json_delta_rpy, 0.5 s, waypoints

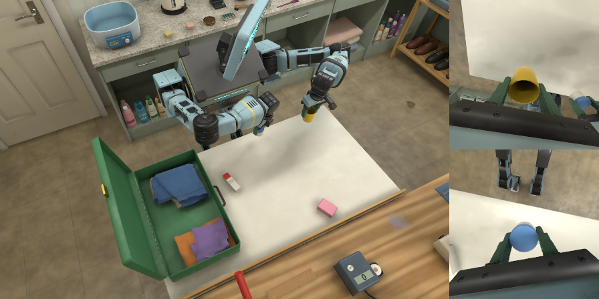R 317 83 93, -16 -7 -99, -41 91 1, 49. L 386 304 171, -12 -1 -99, 2 -100 1, 54. Base. Camera 1115 -432 1240, -54 22 -81, 42 91 -3

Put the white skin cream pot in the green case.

{"right": {"position": {"x": 91.5, "y": -16.9, "z": 67.8}, "rotation": {"roll": 0.0, "pitch": -0.1, "yaw": 30.8}, "grip": 0.40}, "left": {"position": {"x": 0.2, "y": -0.3, "z": -0.3}, "rotation": {"roll": 0.0, "pitch": 0.1, "yaw": 0.0}, "grip": 0.46}}
